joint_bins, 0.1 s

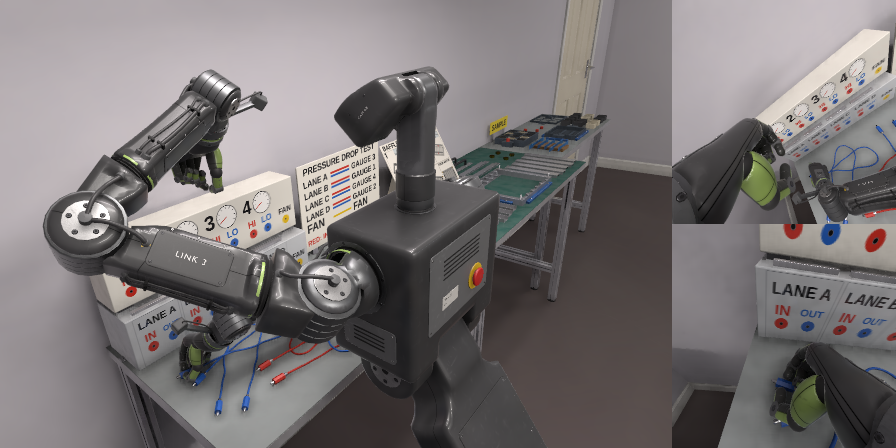R joints 56 -19 -87 62 13 -70 115, 473 263 4, 11 45 -88, 96 -27 -2, 6, tips 20 32 106, 18 62 108, 6 44 74, -10 40 66, -21 39 60. L joints 125 45 -75 113 94 -103 69, 395 159 437, 0 0 -100, -100 0 0, 4, tips 17 -33 106, 18 -61 108, 6 -44 74, -10 -40 66, -22 -39 60. Torso joints 426. Base. Camera -363 602 738, 63 -66 -42, -74 -67 -6

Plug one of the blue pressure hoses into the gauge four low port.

128 128 128 128 128 128 128 7 128 128 128 128 125 128 128 128 128 128 128 128 128 128 128 128 128 128 128 128 128 128 12 128 128 128 128 128 128 128 128 128 128 128 128 128 128 128 128 128 128 128
